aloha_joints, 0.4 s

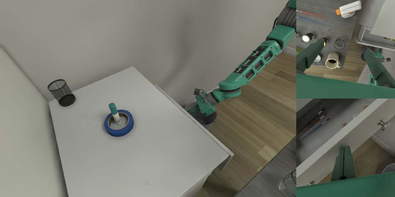R joints 10 -32 9 84 122 33 60, 329 -384 100, 55 -47 -69, -64 -77 0, 0. L joints -22 0 80 32 129 139 -42, 502 24 498, 5 -7 -100, -19 -98 6, 104. Torso joints 510. Camera 768 -117 747, -42 -56 -71, -73 67 -10
[-0.378, 0.003, 1.398, 0.565, 2.257, 2.432, -0.731, 1.00, 0.179, -0.556, 0.159, 1.468, 2.122, 0.568, 1.041, 0.00, 0.510]

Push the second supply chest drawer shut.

[-0.378, 0.006, 1.396, 0.563, 2.257, 2.432, -0.731, 1.00, 0.180, -0.294, 0.179, 1.248, 2.190, 0.613, 0.938, 0.00, 0.510]
